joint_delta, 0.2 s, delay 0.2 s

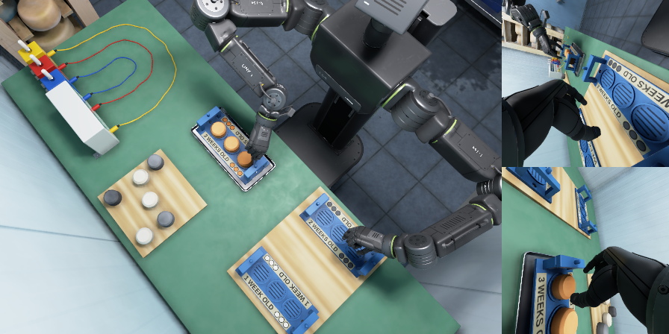R joints 112 32 -117 134 43 -64 66, 440 -37 121, 32 -22 -92, 68 73 7, 28, tips 13 11 105, 13 66 105, 6 37 62, -9 34 55, -18 33 50. L joints 114 101 -115 113 120 -58 -95, 416 381 121, 49 1 -87, -2 100 0, 30, tips 13 -10 104, 13 -68 105, 6 -36 62, -9 -34 56, -18 -33 50. Torso joints 666. Base. Camera 678 204 1123, -19 -20 -96, -75 66 1

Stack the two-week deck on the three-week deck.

R482312540428469512453502t500500500i500502500m500500500r501500500l500500500 L510564503452536467364501t500500500i500499500m500500500l500500500 B500500500
